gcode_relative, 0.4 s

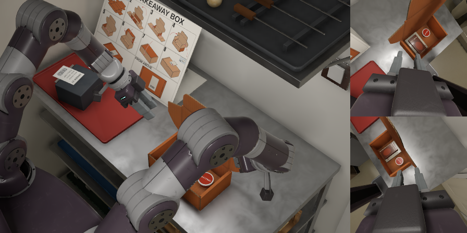R 538 -170 213, 25 54 -81, 90 -44 -1, 33. L 496 151 191, 34 -50 -80, -77 -64 7, 34. Base. Camera -165 -621 1311, 46 47 -75, 71 -71 0

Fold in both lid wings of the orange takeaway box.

T1 G91 G1 X15.5 Y-4.0 Z2.5 A-0.1 B0.3 C10.4 S32.8
T2 G91 G1 X32.5 Y12.0 Z15.3 A1.3 B-1.0 C-16.8 S33.9
